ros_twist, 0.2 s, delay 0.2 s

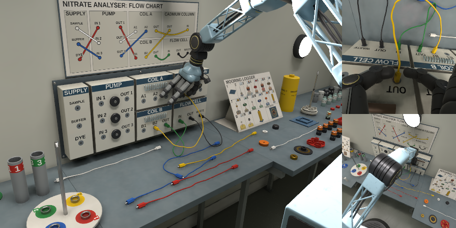R 899 -246 237, 31 -2 -95, 4 100 0, 17, tips 0 -21 158, 30 124 158, 0 19 160, -30 125 157. Base. Camera 13 701 652, 67 -65 -37, -68 -73 3

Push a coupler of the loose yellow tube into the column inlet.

twist: {linear: {x: -0.017, y: 0.021, z: 0.065}, angular: {x: 0.00, y: 0.00, z: 0.07}}
gripper: {position: 0.017}
thumb: {thumb_x: 0.000, thumb_y: 0.000, thumb_z: 0.000}
index: {index_x: 0.000, index_y: 0.000, index_z: 0.000}
middle: {middle_x: 0.000, middle_y: 0.000, middle_z: 0.000}
ring: {ring_x: 0.000, ring_y: 0.000, ring_z: 0.000}
cmd_vel: {linear: {x: 0.000, y: 0.000}, angular: {z: 0.00}}
